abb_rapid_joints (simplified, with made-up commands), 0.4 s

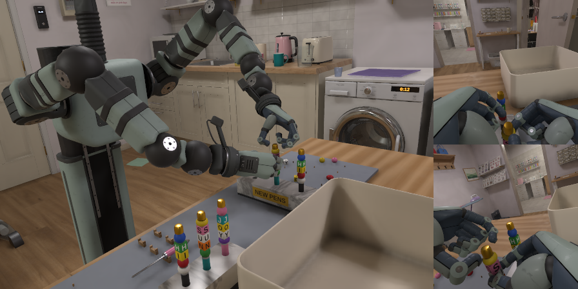R joints 112 -1 16 77 -40 14 29, 606 101 114, -10 92 -37, 99 11 0, 2, tips 13 27 104, 14 47 105, 6 38 52, -8 36 47. L joints 137 18 12 103 -14 7 19, 604 101 146, 12 -70 -71, -98 -19 2, 17, tips 14 -19 90, 14 -60 91, 6 -37 62, -8 -34 55. Torso joints 642. Base. Camera 1003 -509 410, -65 69 -32, 74 67 -8
T_ROB_R: MoveAbsJ [112.1,-1.2,16.4,77.4,-40.4,13.6,28.7], v10, fine, tool0;
T_ROB_R: g_MoveTo 2.4;
T_ROB_R: Set_thumb [12.6,27.3,103.8];
T_ROB_R: Set_index [13.8,46.7,105.4];
T_ROB_R: Set_middle [5.5,37.9,52.3];
T_ROB_R: Set_ring [-8.3,36.1,47.1];
T_ROB_L: MoveAbsJ [137.4,17.6,12.0,102.7,-13.8,7.1,19.5], v10, fine, tool0;
T_ROB_L: g_MoveTo 17.1;
T_ROB_L: Set_thumb [13.8,-18.6,90.2];
T_ROB_L: Set_index [13.9,-59.9,91.5];
T_ROB_L: Set_middle [5.6,-36.7,62.0];
T_ROB_L: Set_ring [-8.2,-33.7,55.2];
Set_torso [642.3];
Set_base [0.0,0.0,0.0];

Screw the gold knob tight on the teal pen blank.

T_ROB_R: MoveAbsJ [112.0,-1.3,16.4,77.3,-40.2,13.6,28.8], v10, fine, tool0;
T_ROB_R: g_MoveTo 0.0;
T_ROB_R: Set_thumb [18.6,66.7,79.1];
T_ROB_R: Set_index [21.7,10.6,79.9];
T_ROB_R: Set_middle [5.5,37.9,52.2];
T_ROB_R: Set_ring [-8.3,36.2,47.2];
T_ROB_L: MoveAbsJ [141.1,6.2,19.3,111.2,14.8,24.1,54.0], v150, fine, tool0;
T_ROB_L: g_MoveTo 13.9;
T_ROB_L: Set_thumb [13.9,-21.5,90.1];
T_ROB_L: Set_index [14.1,-56.8,91.3];
T_ROB_L: Set_middle [5.6,-36.7,62.1];
T_ROB_L: Set_ring [-8.2,-33.7,54.3];
